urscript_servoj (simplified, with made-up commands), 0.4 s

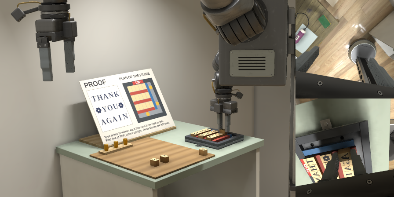R joints 61 88 -120 117 -34 -24 -131, 201 -523 54, 1 0 -100, -85 53 -1, 27. L joints -27 135 24 104 -68 34 131, 461 469 457, 0 0 -100, 0 -100 0, 110. Torso joints 906. Camera -31 1496 621, 26 -94 -21, -97 -26 -4
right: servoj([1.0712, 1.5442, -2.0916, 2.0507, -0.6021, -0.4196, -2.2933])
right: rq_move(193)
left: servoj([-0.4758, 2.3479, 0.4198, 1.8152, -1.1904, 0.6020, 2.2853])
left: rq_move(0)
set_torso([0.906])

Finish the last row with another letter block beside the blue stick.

right: servoj([1.0457, 1.5182, -2.1048, 2.0227, -0.5580, -0.4190, -2.3026])
right: rq_move(255)
